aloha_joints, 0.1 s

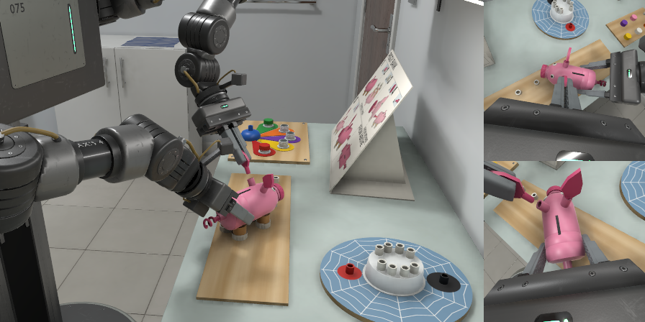R joints 71 29 -93 107 -34 -25 -94, 531 -4 836, 34 62 -71, 88 -47 1, 65. L joints 106 17 -124 127 -45 -46 -20, 519 72 918, 61 -31 -73, -47 -88 -1, 4. Torso joints 700. Camera 832 -777 1305, -32 86 -40, 94 35 1
[1.855, 0.303, -2.165, 2.223, -0.777, -0.798, -0.351, 0.03, 1.234, 0.500, -1.624, 1.867, -0.601, -0.439, -1.645, 0.59, 0.700]

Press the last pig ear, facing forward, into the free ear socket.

[1.855, 0.302, -2.165, 2.220, -0.777, -0.795, -0.349, 0.00, 1.232, 0.500, -1.624, 1.864, -0.598, -0.436, -1.648, 0.50, 0.700]
